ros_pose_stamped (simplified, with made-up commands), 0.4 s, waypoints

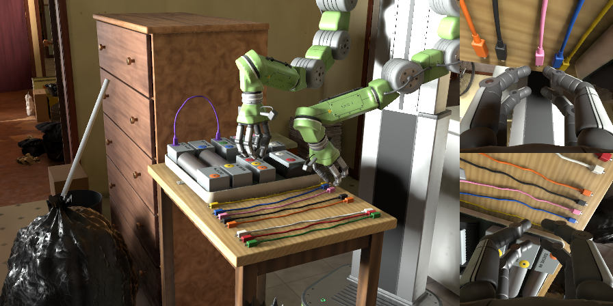R 551 -139 170, 0 6 -100, 100 0 0, 14, tips 19 -15 147, 18 15 147, -18 14 147, -18 -15 146. L 285 -28 52, -54 7 -84, -13 -99 0, 17, tips 19 16 147, 18 -16 147, -18 -16 146, -18 16 147. Base. Camera 1609 809 636, -67 -67 -31, -70 71 0
right_pose: {position: {x: 0.5514, y: -0.1393, z: 0.1697}, orientation: {x: -0.708, y: -0.705, z: -0.022, w: 0.023}}
right_gripper: {position: 0.0138}
right_thumb: {thumb_x: 0.0187, thumb_y: -0.0148, thumb_z: 0.1466}
right_index: {index_x: 0.0184, index_y: 0.0150, index_z: 0.1466}
right_middle: {middle_x: -0.0184, middle_y: 0.0145, middle_z: 0.1467}
right_ring: {ring_x: -0.0184, ring_y: -0.0148, ring_z: 0.1464}
left_pose: {position: {x: 0.2847, y: -0.0275, z: 0.0524}, orientation: {x: -0.956, y: 0.063, z: 0.285, w: 0.019}}
left_gripper: {position: 0.0167}
left_thumb: {thumb_x: 0.0186, thumb_y: 0.0164, thumb_z: 0.1465}
left_index: {index_x: 0.0184, index_y: -0.0163, index_z: 0.1467}
left_middle: {middle_x: -0.0184, middle_y: -0.0156, middle_z: 0.1462}
left_ring: {ring_x: -0.0184, ring_y: 0.0157, ring_z: 0.1467}
base: {forward: 0.0000, left: 0.0000, turn_left: 0.000}

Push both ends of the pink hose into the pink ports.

right_pose: {position: {x: 0.5517, y: -0.1398, z: 0.1694}, orientation: {x: -0.708, y: -0.705, z: -0.022, w: 0.023}}
right_gripper: {position: 0.0140}
right_index: {index_x: 0.0184, index_y: 0.0154, index_z: 0.1470}
right_middle: {middle_x: -0.0184, middle_y: 0.0148, middle_z: 0.1468}
right_ring: {ring_x: -0.0184, ring_y: -0.0151, ring_z: 0.1465}
left_pose: {position: {x: 0.2872, y: -0.0317, z: 0.0247}, orientation: {x: -0.948, y: 0.069, z: 0.310, w: 0.023}}
left_gripper: {position: 0.0166}
left_thumb: {thumb_x: 0.0187, thumb_y: 0.0157, thumb_z: 0.1469}
left_index: {index_x: 0.0184, index_y: -0.0168, index_z: 0.1460}
left_middle: {middle_x: -0.0184, middle_y: -0.0159, middle_z: 0.1463}
left_ring: {ring_x: -0.0184, ring_y: 0.0163, ring_z: 0.1466}
base: {forward: 0.0000, left: -0.0002, turn_left: 0.000}
